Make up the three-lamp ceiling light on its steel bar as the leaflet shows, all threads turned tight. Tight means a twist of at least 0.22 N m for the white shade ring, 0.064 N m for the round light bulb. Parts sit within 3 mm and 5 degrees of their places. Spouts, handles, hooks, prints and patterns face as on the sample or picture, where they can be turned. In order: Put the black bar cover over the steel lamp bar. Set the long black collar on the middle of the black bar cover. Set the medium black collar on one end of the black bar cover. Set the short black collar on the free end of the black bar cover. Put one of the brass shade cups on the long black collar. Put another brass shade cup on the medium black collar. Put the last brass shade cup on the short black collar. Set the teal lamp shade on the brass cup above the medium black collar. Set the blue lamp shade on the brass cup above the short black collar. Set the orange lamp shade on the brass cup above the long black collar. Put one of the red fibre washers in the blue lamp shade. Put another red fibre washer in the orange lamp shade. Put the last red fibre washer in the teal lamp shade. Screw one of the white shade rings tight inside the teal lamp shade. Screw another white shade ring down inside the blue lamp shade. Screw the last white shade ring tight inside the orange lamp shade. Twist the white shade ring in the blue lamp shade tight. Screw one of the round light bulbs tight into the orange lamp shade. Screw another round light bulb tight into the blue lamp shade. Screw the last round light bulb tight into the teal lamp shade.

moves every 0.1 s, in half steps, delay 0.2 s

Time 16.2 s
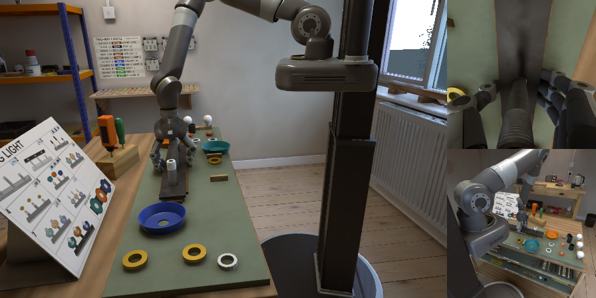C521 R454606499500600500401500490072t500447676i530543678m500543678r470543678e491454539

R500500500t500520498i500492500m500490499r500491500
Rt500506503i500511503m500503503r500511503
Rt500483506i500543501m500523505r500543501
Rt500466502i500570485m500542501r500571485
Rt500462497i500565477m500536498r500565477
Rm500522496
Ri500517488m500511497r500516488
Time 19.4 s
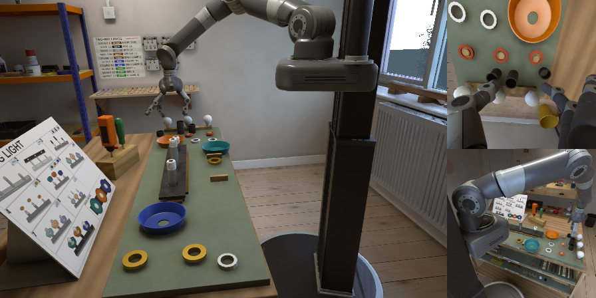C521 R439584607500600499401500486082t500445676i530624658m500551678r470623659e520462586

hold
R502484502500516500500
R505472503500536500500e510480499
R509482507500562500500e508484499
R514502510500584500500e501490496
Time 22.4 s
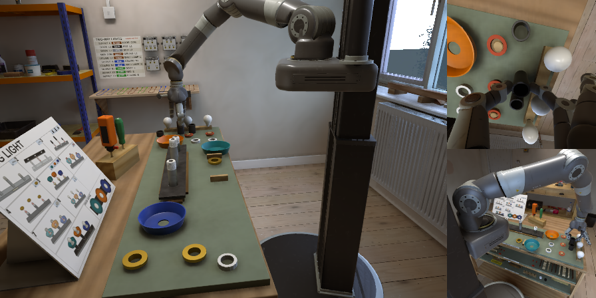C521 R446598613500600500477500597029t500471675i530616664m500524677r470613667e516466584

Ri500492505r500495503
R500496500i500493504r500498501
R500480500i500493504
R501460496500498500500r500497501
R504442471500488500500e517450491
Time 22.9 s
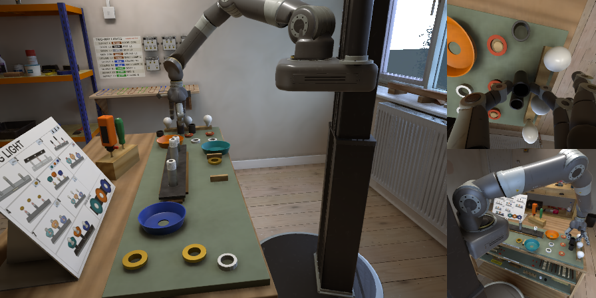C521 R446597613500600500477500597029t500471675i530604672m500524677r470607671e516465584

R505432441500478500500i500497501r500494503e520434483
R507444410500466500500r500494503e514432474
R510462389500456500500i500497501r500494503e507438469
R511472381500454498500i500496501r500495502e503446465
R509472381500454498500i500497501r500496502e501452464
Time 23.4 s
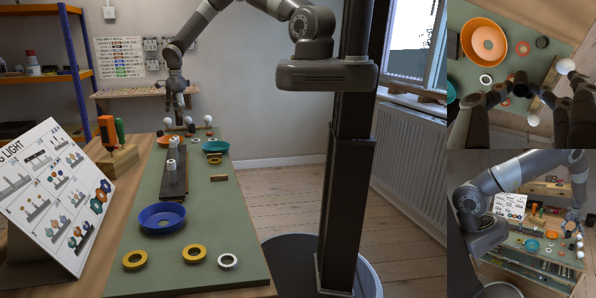C521 R447582597499600500457500590029t500471675i530598675m500524677r470600674e520451580

R510470379500454498500e501456464
R510470379498454498500e501460464
R511472381498454498500e498464462
R509472381498454500500e496466460
R509470381500452500500e494470460
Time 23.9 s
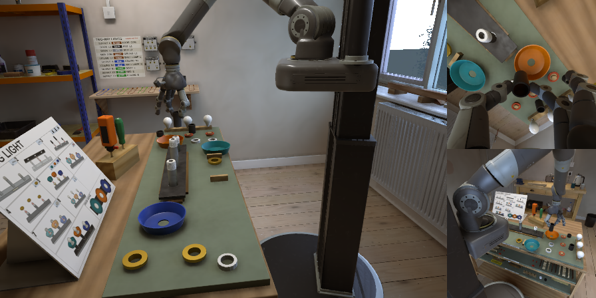C521 R450574564500600500422500562029t500471675i530595676m500524677r470595676e521437569

R510470379500452498500
R510472379498454498500
R511472383498454498500
R511472383500454498500e488486463
R509470381500454500500
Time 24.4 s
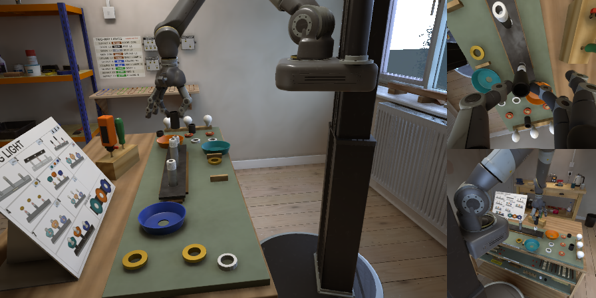C521 R453566531500600500402500521029t500471675i530595676m500524677r470595676e519428557

R509472383498456500500
R510478393498460500500
R507502426500472498500
R504522459500484498500
R500520484
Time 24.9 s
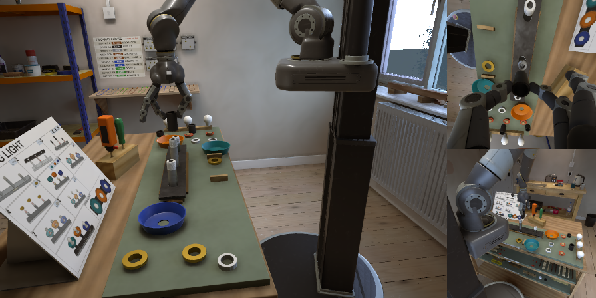C521 R456559500499600500402500480029t500472675i530595676m500524677r470595676e515424545

R500508498498498500500
hold
hold
R498508498
R498516498e488514504
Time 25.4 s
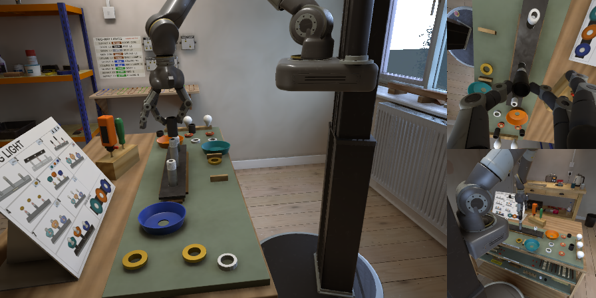C521 R456563497500600500403500475029t500472675i530595676m500524677r470595676e511427543

R498520500
R500520500
R500522500
R500528500
R500542500
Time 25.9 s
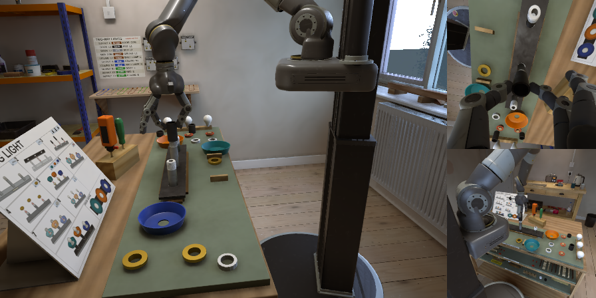C521 R455568496500600500403500475029t500472675i530595676m500524677r470595676e509430544

R500550500
R500554500
R500554500
R500552500e473534496
R500546500e477530497
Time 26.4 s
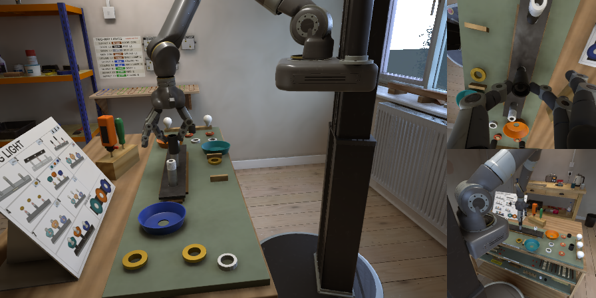C521 R455581496501600500403500475029t500471675i530595676m500524677r470595676e503436542

R500534500e485522496
R500522500e491514497
Re496504499
hold
R500500500
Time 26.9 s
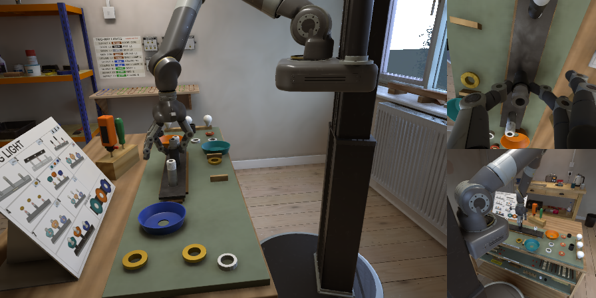C521 R455591496500600500403500475029t500471675i530595676m500524677r470595676e497444541

hold
Rt500509497m500487496
R500502500t500503499m500496499
R500504500t500499500m500501500
Rt500498500m500502500
R500502500t500497500m500503500
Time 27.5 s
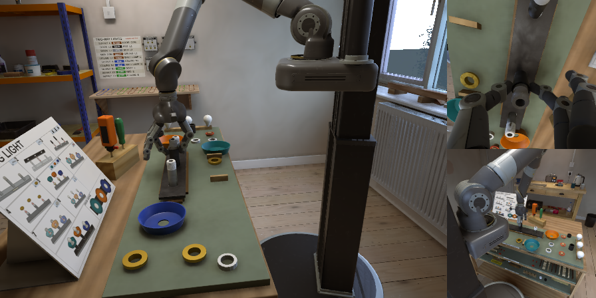C521 R455591496500600500403500475031t500471675i530595676m500525678r470595676e497444541

R500500500t500496500m500504500
R500496500t500488500i500514493m500513500r500514492
R500480500t500480500i500517491m500520500r500520488
R502464500t500481500i500517490m500520500r500520487
R502440502i500516489r500515490
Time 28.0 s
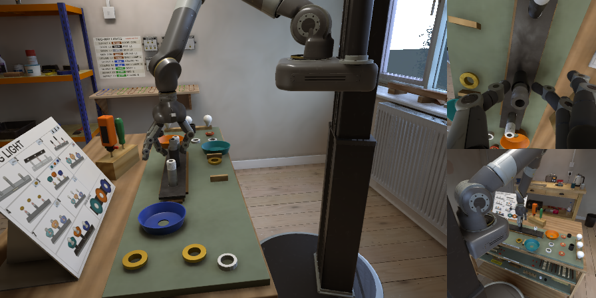C521 R455591496500600500403500475048t500463676i530602673m500534678r470602673e497444541

R499426508i500513490r500510492
R503442544i500509493r500507494e543464534
R505472586500498500500i500505496e543482556
R503496617r500503497e540496565
R505512627500498498500r500503497e536506565
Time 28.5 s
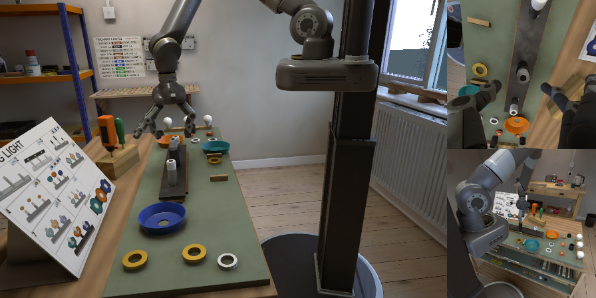C521 R456576503500600500403500475080t500447676i530623658m500551678r470620661e505434545

R507516626r500503497e534512564
R505516627500498500500r500503497e535514561
R505516627r500503497e535516559
R505518627502498500500e533520558
R505518627502498500500
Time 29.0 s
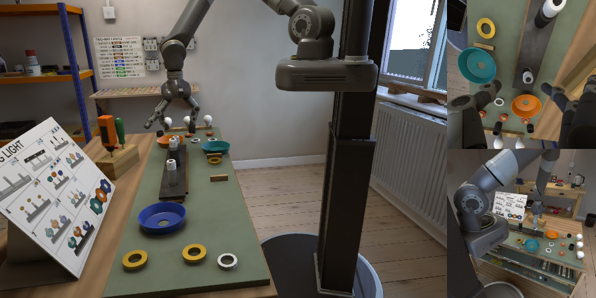C521 R457579541500600499404500472081t500447676i530625657m500551678r470617664e518436566

R505516627500498500500
R507516626500498500500r500506495
R505516627502498500500e531534548
R505516627502498500500
R504516625r500505496
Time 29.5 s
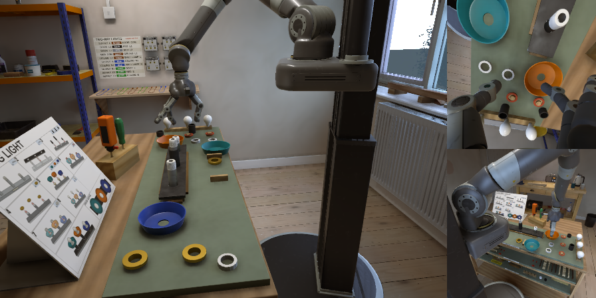C521 R458583573500600499404500470081t500447676i530625657m500551678r470617664e526442578

R504516625500498502500r500505496
R506516618r500505496
R505514598502498500500r500504496e516540528
R502510570
R501504536
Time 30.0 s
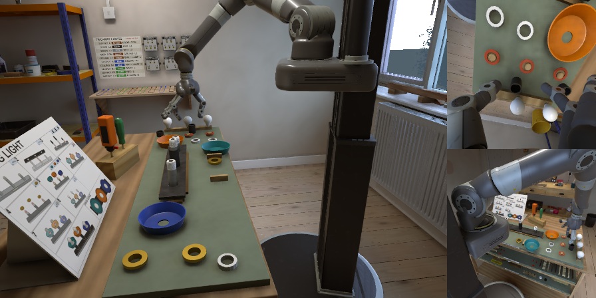C521 R460588607500600499405500469081t500447676i530625657m500551678r470622659e533454590

hold
hold
hold
R500518498t500505500m500496500
R500536500t500512500m500488500
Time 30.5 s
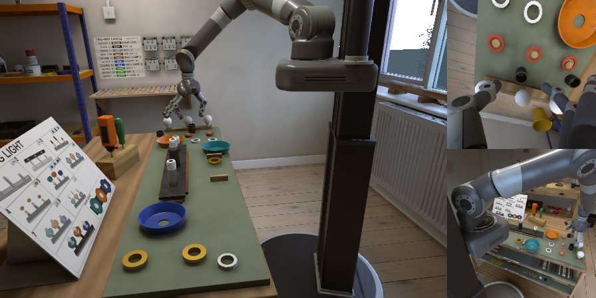C521 R460589614500600500405500468081t500447676i530625657m500551678r470624657e534458593

R500550500t500512500m500488500
R500554500t500512500m500488500
R500542500t500512500m500488500
R500526500t500512500m500488500
R500512498t500512500m500488500
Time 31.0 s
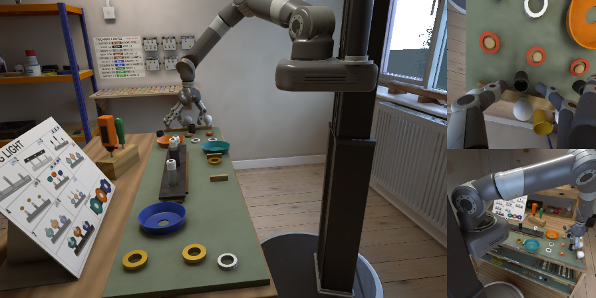C521 R460600614501600500405501468055t500459676i530625657m500537678r470624657e531465594

R502504498t500501500m500499500
Rt500504499i500499501m500494499r500498502
Rt500508498i500496504m500488496r500494505
Rt500514496i500492507m500480493r500493506
Ri500491507m500483494r500492506
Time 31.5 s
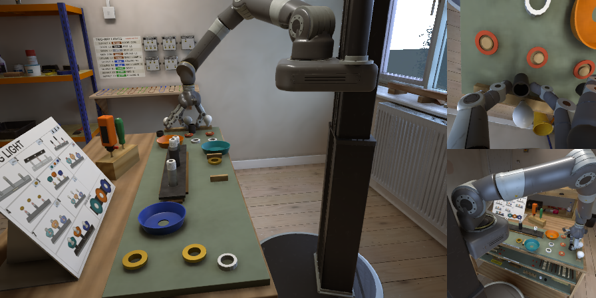C521 R460602614500600500405500468033t500469675i530624658m500526678r470624658e530467594

Ri500492506r500492506
Ri500492506m500483495r500492506
Ri500492505r500492505
Ri500492505r500492505
R500496500r500492505
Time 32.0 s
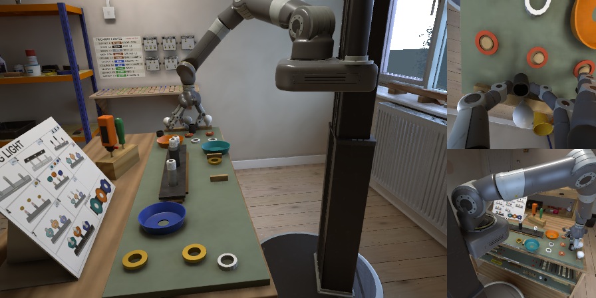C521 R460602614500600500405500468030t500471675i530612667m500524677r470612667e530467594

R500480500i500494504r500492505
R499462494500502500500i500494503r500492504
R500442470500518500500e512450488
R499434439500536500500i500498501r500495502e506430475
R501446409500552500500i500497501r500496502e475414443
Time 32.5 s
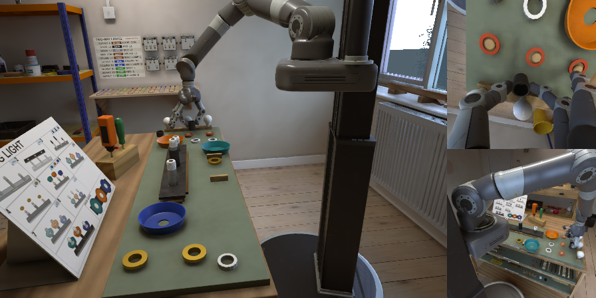C521 R460597612500600500404500471030t500471675i530601674m500524677r470599674e531464593

R500466389500562500500e454414420
R497474385500568500500e456428422
R499474385498570498500i500497501
R503474384498570498500
R500474381500570500500
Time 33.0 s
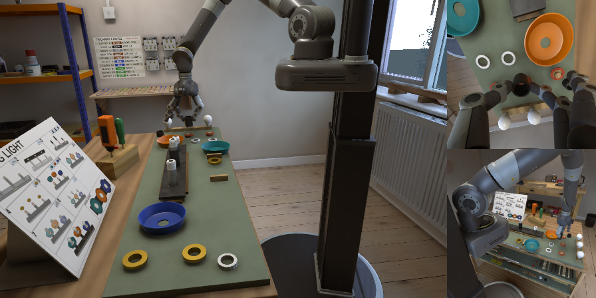C521 R459585585500600501403499526030t500471675i530597675m500524677r470594677e525442578

R498472377500572500500
R500472377498572498500
R500474379498572498500e482464418
R500474379500572500500e487466415
R500474379500572500500e491468410
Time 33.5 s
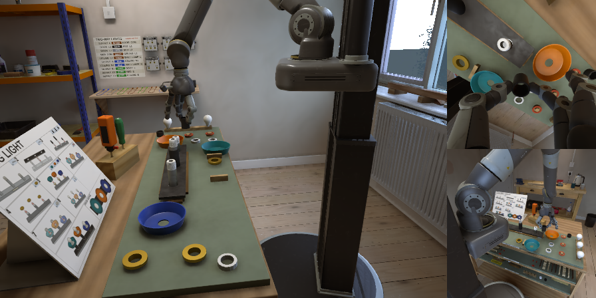C521 R460577552500600500442500581030t500471675i530595676m500524677r470594677e517428554

R500472377498572500500
R500474379498572500500
R500474379500572498500
R500474379500572498500
R498472379500572500500
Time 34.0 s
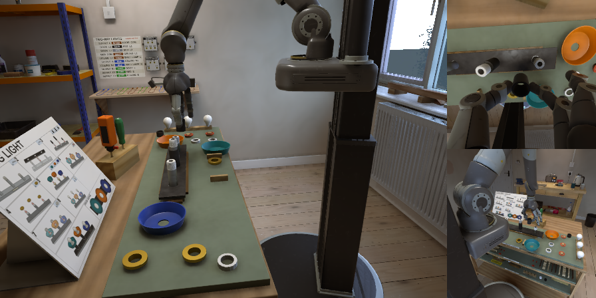C521 R460570518500600500508500600030t500471675i530595676m500524677r470594677e514419529

R500474381500572500500e513488421
R500474379498570500500
R498474379498572500500
R498478381500570500500
R500496403500556500500
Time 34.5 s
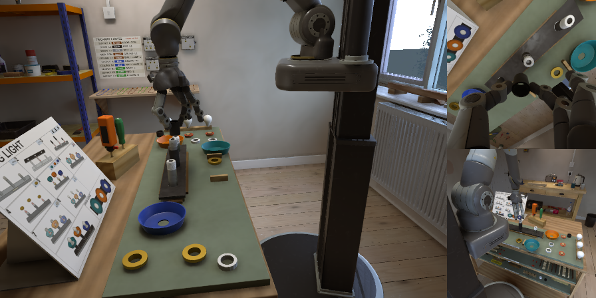C521 R460563484500600500570500571030t500471675i530595676m500524677r470594677e517416505

R500520433500540500500
R499534452500530500500
R500538460498524500500e492526447
R502544473498516500500e491528451
R500542488500506502500
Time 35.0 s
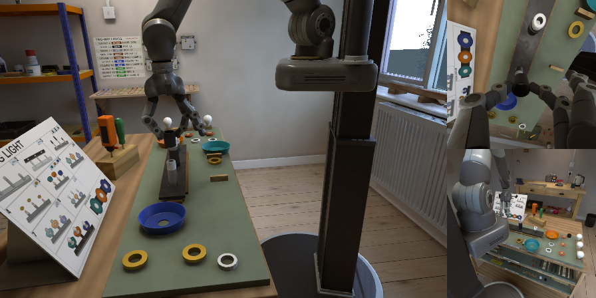C521 R460566462501600500594499534030t500471675i530595676m500524677r470594677e518419487

R498524500
hold
R502498502
hold
R500500500
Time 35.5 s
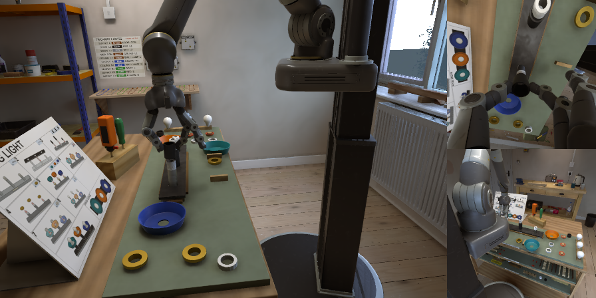C521 R460573459500600500596500529030t500471675i530595676m500524677r470594677e515424479

hold
R500506500
R502516500
R500520500500502500500e494512485
R500520500e495512481
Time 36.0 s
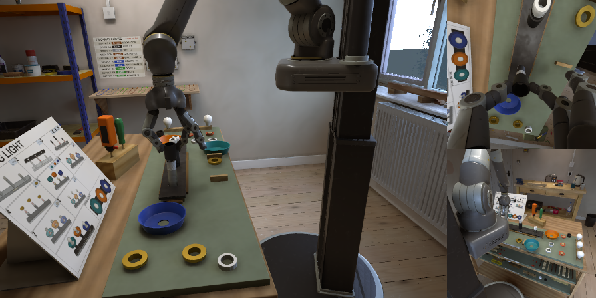C521 R460574459500600500596500529030t500471675i530595676m500524677r470594677e515425479

R502524500e493516481
R500530502e493522477
R500540500e490530471
R500550500e487536466
R500554500e483540468
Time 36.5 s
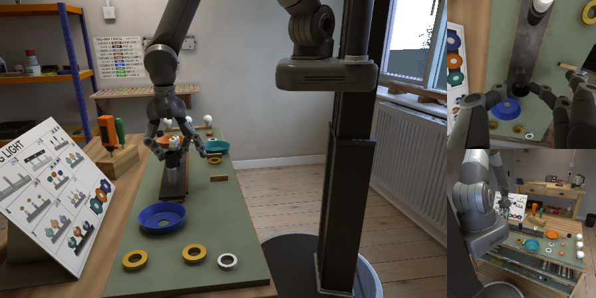C521 R460581460500600500596500528030t500471675i530595676m500524677r470594677e513429474

R500552500e484538474
R502540502e489530479
R500526500e494520485
R500512500e497510492
hold
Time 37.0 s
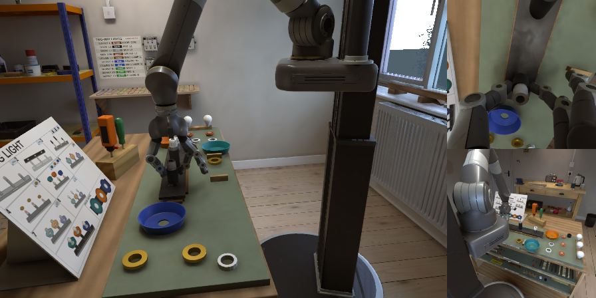C521 R460594459500600500596500528030t500471675i530595676m500524677r470594677e509439466

hold
hold
R500502500t500507498m500488496
R500504500t500502499m500497499e501506492
R500504500t500499500m500501500e504506487
Rt500498500m500502500e504504489
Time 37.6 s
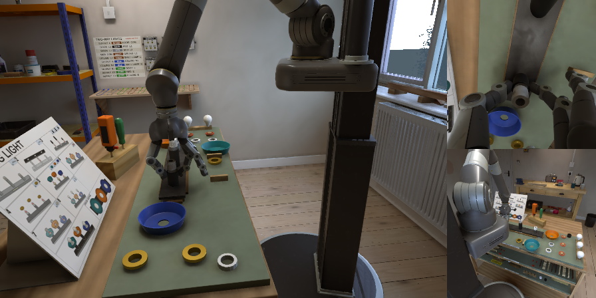C521 R460596459500600500596500528030t500471675i530595676m500524677r470594677e509441465

Rt500497500m500503500
R500496502t500494500i500504498m500507500r500504498
R500482502t500485500i500515492m500515500r500516491
R500464500t500479500i500520489m500521500r500523487
R500440500i500519488m500518500r500520488
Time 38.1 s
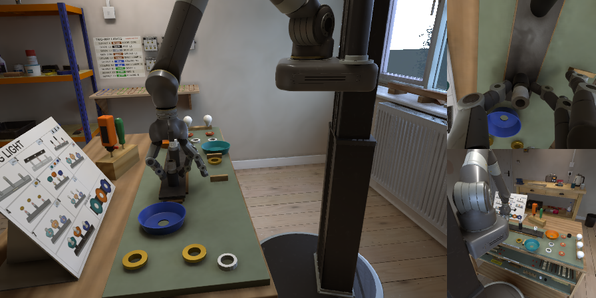C521 R460596459500600500596500528038t500467675i530595676m500529678r470595676e509441463

R500422502t500489500i500515489r500514489
R497406519i500510492m500505500
R490406542500502498500r500506495
R479438578500506498500i500503497
R470478608500506500500
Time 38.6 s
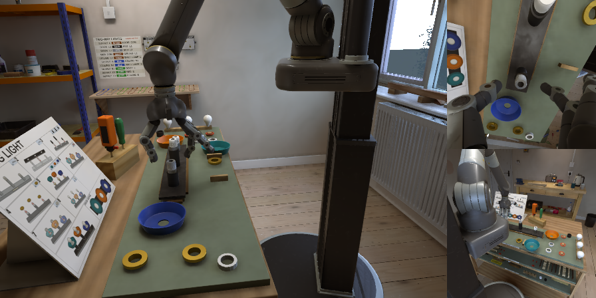C521 R459578461499600500596501528080t500447675i530621660m500550678r470620660e518429466

R468508622502508500500
R468520624502508498500
R468522622500508500500e449518564
R467522620500508500500e453518568
R468522622500508500500
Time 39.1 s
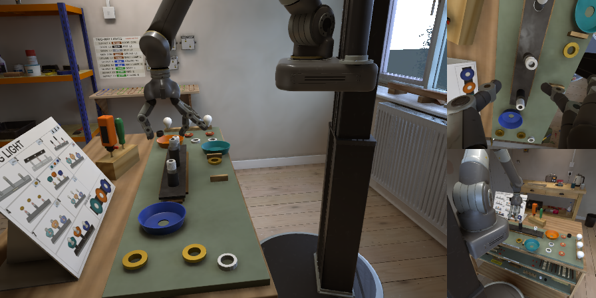C521 R451573492500600500598500522081t500447676i530624657m500551678r470624657e510427484

R469524620500508500500
R467522620500508502500
R468522622500506502500
R470522622500506502500
R469522620500508500500
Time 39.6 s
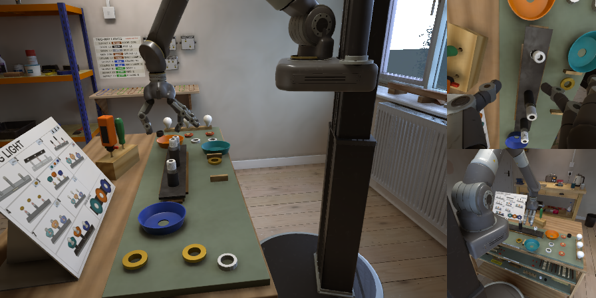C521 R443578522500600500599500515081t500447676i530624657m500551678r470624657e501433498

R467522620502508500500
R467522620502508502500
R467522620500508502500e477550576
R469522620500508502500e482554580
R469522620500508502500
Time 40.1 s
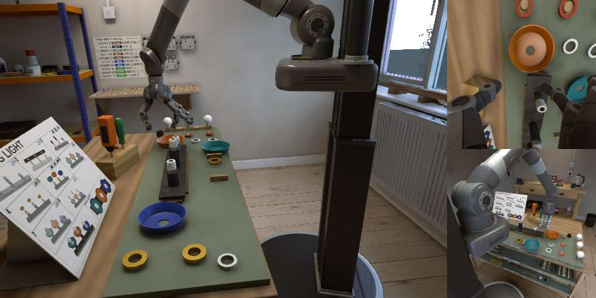C521 R434585556501600500600499508081t500447676i530624657m500551678r470624657e491446517

R467522618500508502500
R467522618500508502500
R470522614500508502500
R476516595
R482512567502504502500
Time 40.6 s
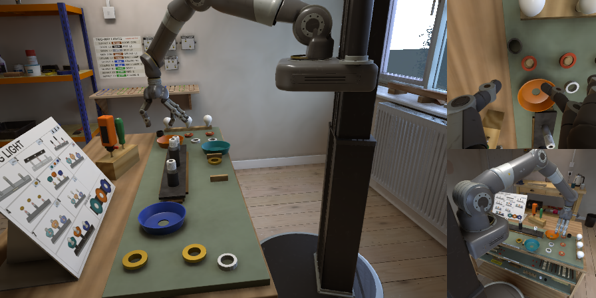C521 R425591589501600499600499500081t500447676i530624657m500551678r470624657e486465538

R491506534
R497502509
hold
hold
R500516500t500505500m500496500
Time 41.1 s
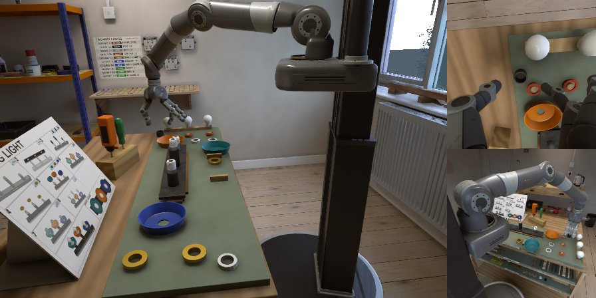C521 R421594605501600500600499497081t500447676i530624657m500551678r470624657e487478549

R500536500t500512500m500488500
R500552500t500512500m500488500
R500554500t500512500m500488500
R502544500t500512500m500488500
R500526500t500512500m500488500
